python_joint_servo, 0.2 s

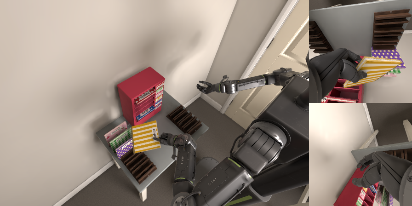R joints 27 57 -65 112 -12 -32 -112, 525 -179 232, 89 42 14, 15 0 -99, 29, tips 13 18 105, 20 61 106, 5 60 105, -8 33 55, -18 32 50. L joints 0 68 -43 131 -6 -64 -62, 421 327 224, 85 51 -14, -10 42 90, 6, tips 12 -27 105, 24 -44 105, 3 -47 105, -8 -33 50, -17 -32 46. Torso joints 853. Base. Camera 147 619 1076, 43 -42 -80, -67 -75 4
right.servo_j([0.463, 0.990, -1.137, 1.962, -0.201, -0.551, -1.961])
right.gripper.move(0.029)
right.move_thumb(0.013, 0.018, 0.105)
right.move_index(0.020, 0.061, 0.106)
right.move_middle(0.005, 0.060, 0.105)
right.move_ring(-0.008, 0.033, 0.055)
right.move_little(-0.018, 0.032, 0.050)
left.servo_j([0.009, 1.180, -0.758, 2.283, -0.112, -1.123, -1.084])
left.gripper.move(0.006)
left.move_thumb(0.012, -0.027, 0.105)
left.move_index(0.024, -0.044, 0.105)
left.move_middle(0.003, -0.047, 0.105)
left.move_ring(-0.008, -0.033, 0.050)
left.move_little(-0.017, -0.032, 0.046)
torso.move(0.853)
base.move(0.000, 0.000, 0.000)

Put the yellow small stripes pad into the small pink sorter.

right.servo_j([0.464, 0.989, -1.137, 1.961, -0.201, -0.551, -1.961])
right.move_thumb(0.013, 0.019, 0.104)
right.move_index(0.020, 0.061, 0.105)
left.servo_j([-0.030, 1.141, -0.868, 2.100, -0.587, -0.729, -1.180])
left.gripper.move(0.000)
left.move_thumb(0.016, -0.059, 0.089)
left.move_index(0.016, -0.031, 0.098)
left.move_middle(0.005, -0.032, 0.097)
left.move_ring(-0.008, -0.034, 0.050)
left.move_little(-0.016, -0.032, 0.046)
